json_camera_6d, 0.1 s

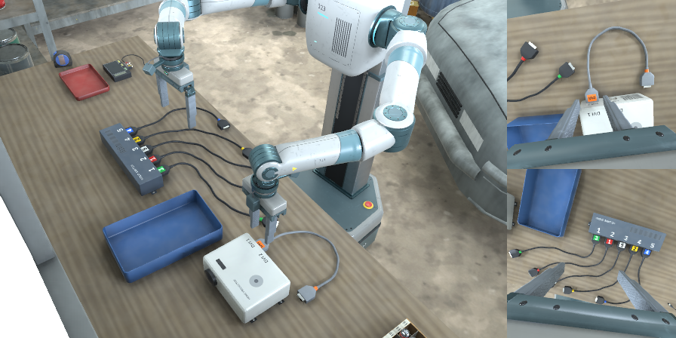R -231 -172 1433, -2 71 70, -68 -53 51, 128. L 23 170 1288, -2 72 70, 59 58 -57, 56. Camera 1921, 2 -71 -70
{"right": {"position": [-0.231, -0.172, 1.433], "rotation": [-0.736, 0.463, -0.494, -0.676, -0.528, 0.513], "gripper": 0.128}, "left": {"position": [0.023, 0.170, 1.288], "rotation": [0.810, -0.395, 0.434, 0.586, 0.576, -0.570], "gripper": 0.056}}

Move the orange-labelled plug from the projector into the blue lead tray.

{"right": {"position": [-0.231, -0.172, 1.433], "rotation": [-0.737, 0.462, -0.494, -0.676, -0.528, 0.514], "gripper": 0.128}, "left": {"position": [0.022, 0.173, 1.291], "rotation": [0.810, -0.395, 0.434, 0.587, 0.576, -0.570], "gripper": 0.056}}
